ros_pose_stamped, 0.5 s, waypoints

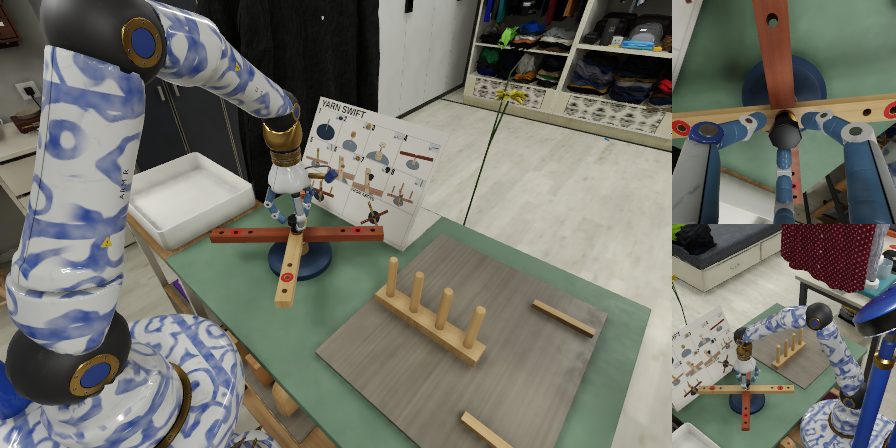R 489 137 944, 0 -1 -100, -99 -11 1, 43, tips 0 -30 146, 26 15 146, -25 15 146. Base. Camera 127 -372 1419, 54 56 -63, 70 -72 -4
pose: {position: {x: 0.4894, y: 0.1366, z: 0.9436}, orientation: {x: 0.746, y: -0.666, z: 0.001, w: 0.004}}
gripper: {position: 0.0434}
thumb: {thumb_x: 0.0000, thumb_y: -0.0300, thumb_z: 0.1464}
index: {index_x: 0.0258, index_y: 0.0149, index_z: 0.1464}
middle: {middle_x: -0.0253, middle_y: 0.0148, middle_z: 0.1461}
base: {forward: 0.0000, left: 0.0000, turn_left: 0.000}

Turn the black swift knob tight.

pose: {position: {x: 0.4894, y: 0.1367, z: 0.9439}, orientation: {x: 0.744, y: -0.668, z: -0.001, w: 0.002}}
gripper: {position: 0.0285}
thumb: {thumb_x: 0.0000, thumb_y: -0.0211, thumb_z: 0.1464}
index: {index_x: 0.0187, index_y: 0.0112, index_z: 0.1465}
middle: {middle_x: -0.0200, middle_y: 0.0112, middle_z: 0.1461}
base: {forward: 0.0002, left: 0.0001, turn_left: 0.000}
